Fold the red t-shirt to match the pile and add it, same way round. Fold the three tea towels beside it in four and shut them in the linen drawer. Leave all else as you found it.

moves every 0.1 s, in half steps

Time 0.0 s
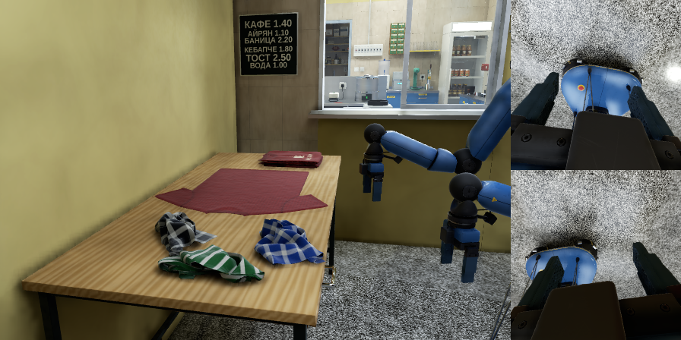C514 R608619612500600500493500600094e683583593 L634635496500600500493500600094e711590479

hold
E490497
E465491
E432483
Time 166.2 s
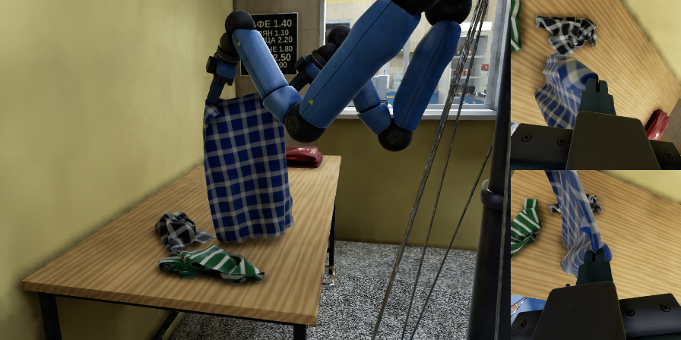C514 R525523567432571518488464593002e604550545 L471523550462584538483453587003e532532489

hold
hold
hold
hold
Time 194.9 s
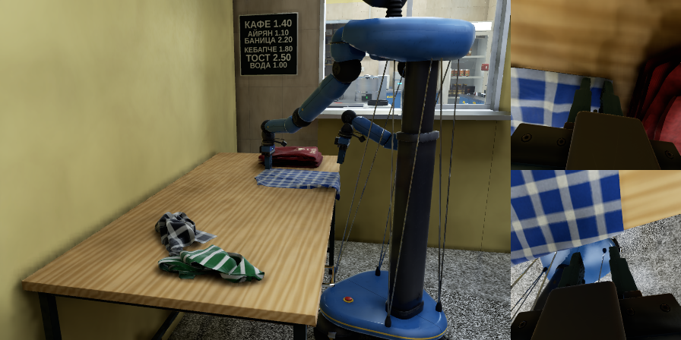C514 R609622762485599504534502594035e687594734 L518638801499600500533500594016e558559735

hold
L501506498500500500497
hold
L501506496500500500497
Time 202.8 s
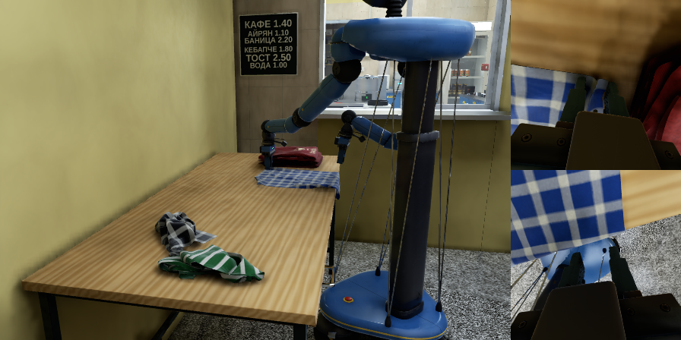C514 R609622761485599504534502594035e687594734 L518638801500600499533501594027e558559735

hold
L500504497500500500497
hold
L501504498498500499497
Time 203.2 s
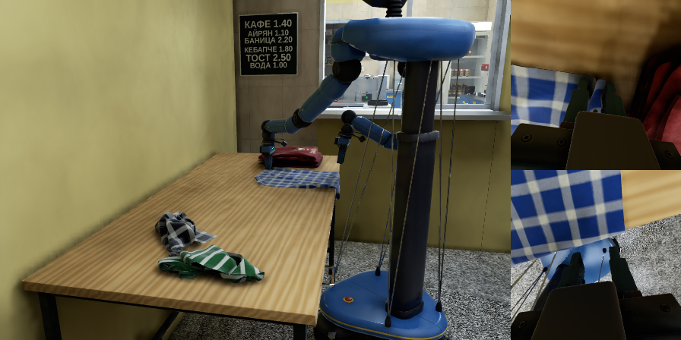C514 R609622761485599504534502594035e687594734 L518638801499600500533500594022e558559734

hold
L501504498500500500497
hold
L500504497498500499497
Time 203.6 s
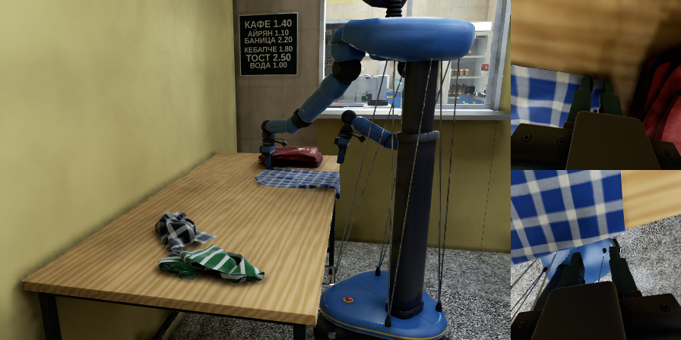C514 R609622762485599504534502594035e687594734 L518638801499600500533500594017e558560734

hold
L501504498500500500497
hold
L500504497500500500497
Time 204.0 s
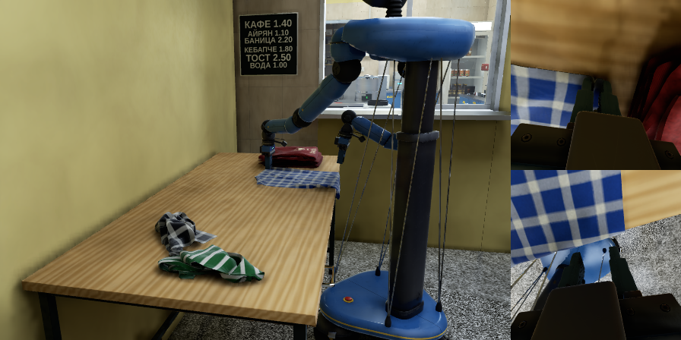C514 R609622762485599504534502594035e687594734 L518638801499600500533501594012e558559734

hold
L501504498498500499497
hold
L501504498500500500497
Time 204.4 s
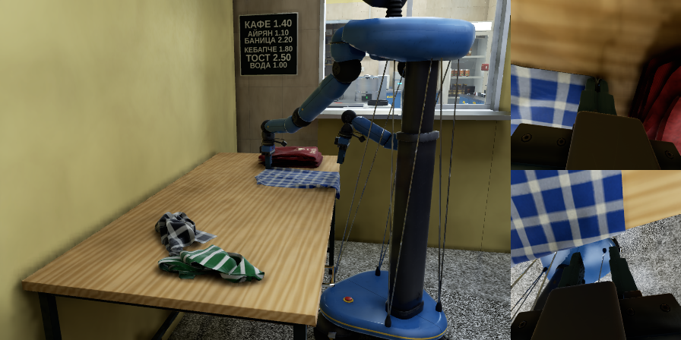C514 R609622761485599504534502594035e687594734 L518638801500600499533501594004e558559735

hold
hold
hold
hold
L501504498498500499507
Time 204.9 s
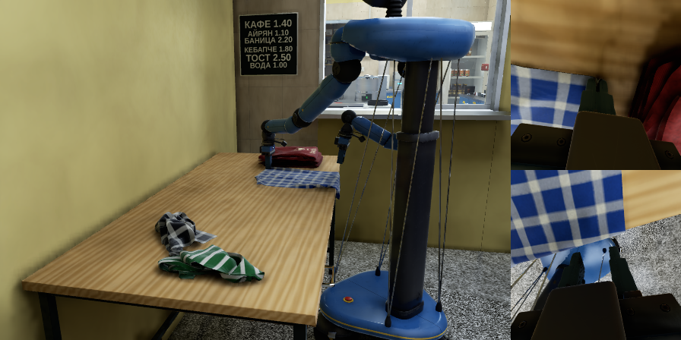C514 R609622761485599504534502594035e687594734 L518638801499600500533501594002e558559734

hold
hold
hold
hold
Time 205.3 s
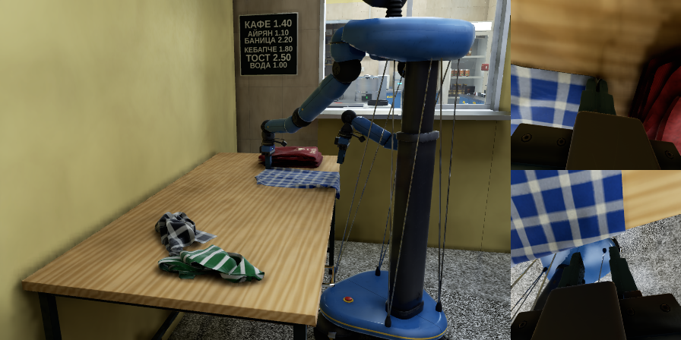C514 R609622761485599504534502594035e687594734 L518638801500600499533501594003e558559735

hold
L501504498500500500500
hold
hold
R497502500500500500513 L496496499502500501492
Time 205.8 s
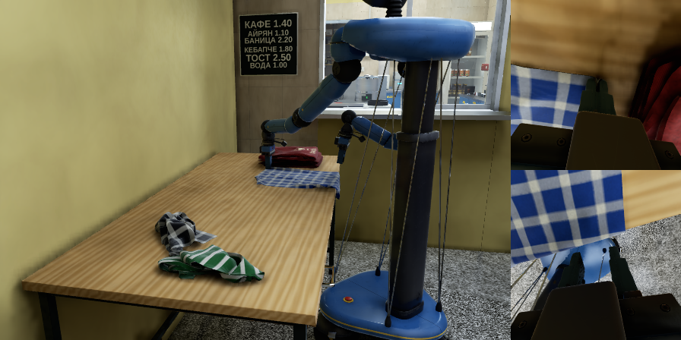C514 R609622761485599504534502594035e687594734 L518638801499600500533501594003e558559735

R496504502 L487488498503500502500
R493508502500500497500 L474480495505500504500
R490512500499498494500 L462478494509500504500
R487514500499498494500 L454486495511498506500
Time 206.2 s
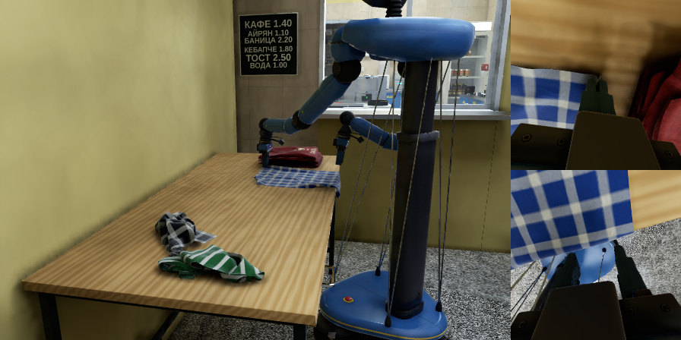C514 R608623762487599503533501594048e685595735 L513634800497600504533497594002e557562731

R486514499499498494500 L447492498510496507500
R486514499499498494500 L443494500508496509500
R486516499499498494500 L438496499508496509500
R484514498499498494500 L437498501510496507500
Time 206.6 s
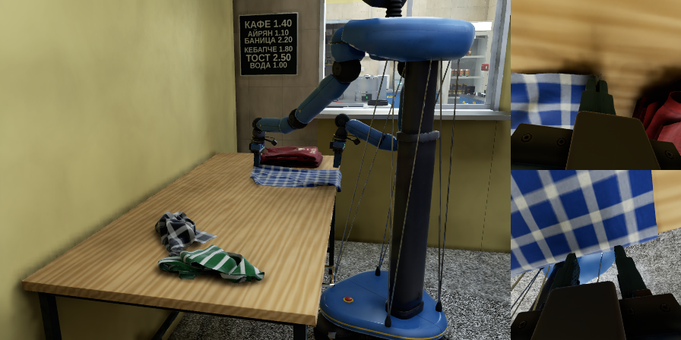C514 R604627762492600502532500595048e681595736 L500633800491599511531492595002e552560730

R482512497498498496500 L438498499510498507500
R488510496498498496500 L453498500507498508500
R492506497500498497500 L470498500505498504500
L487498500
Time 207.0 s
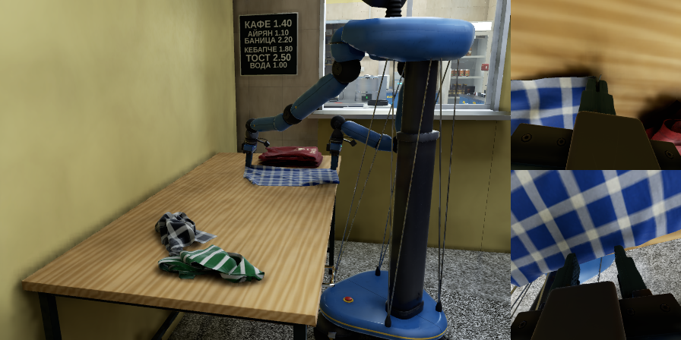C514 R601629761495600501530500595048e677595737 L490633800487598516529489595002e546554731

R500500500
hold
hold
hold
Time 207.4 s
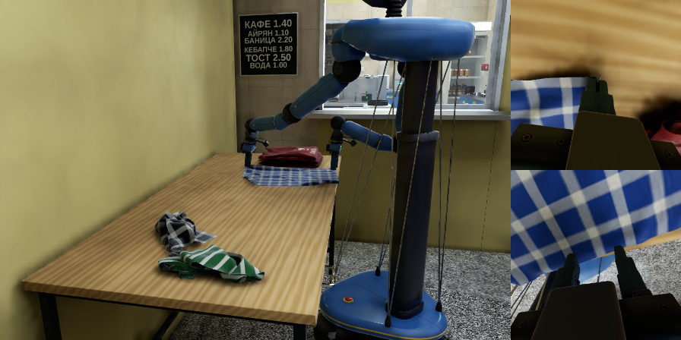C514 R601629761495600501530500595048e677595738 L489633800487598516529488595002e546554731

R502500511500498500500
R505500524498494499500
R506500542500490497500
R506500559501488496500
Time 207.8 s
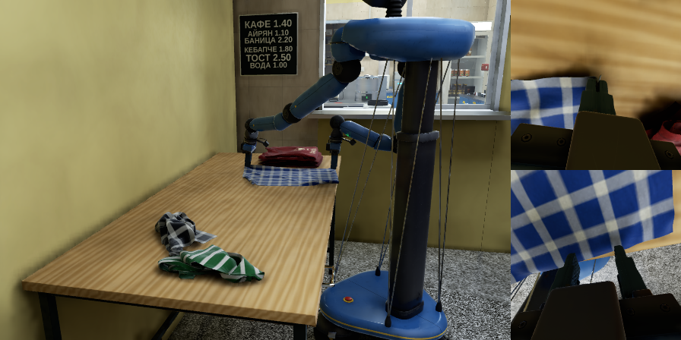C514 R602629768496600501525500597048e676594738 L489633800487598516529488595002e546554731

R504502568501486496500
R504506568500484497500
R502512564500484497500
R501516558501488496500
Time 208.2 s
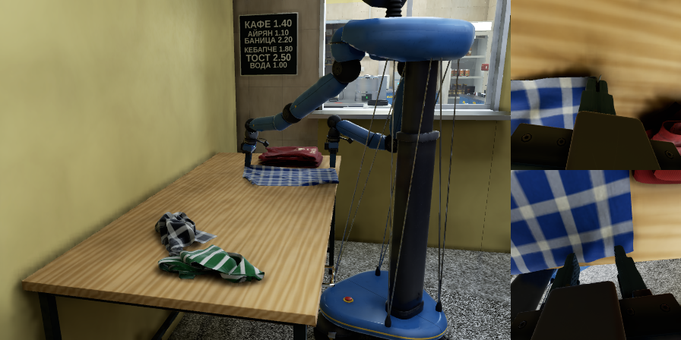C514 R603632783499600500513501599048e670594743 L489633800487598516529488595002e546554731

R502514544502492497500 L500498500
R501510528501494498500
R502506511
hold
